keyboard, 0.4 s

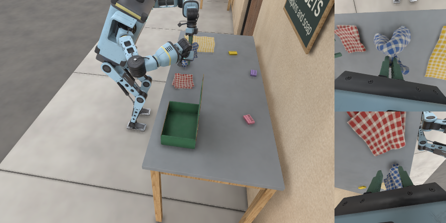R 118 840 1297, 9 86 50, -98 0 17, 44. L 169 809 1493, 1 99 -17, 39 15 91, 8. Base. Camera 973, 0 71 70, 100 0 0

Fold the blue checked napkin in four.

L> d23 r3 w2 i4 e14 l7 x4
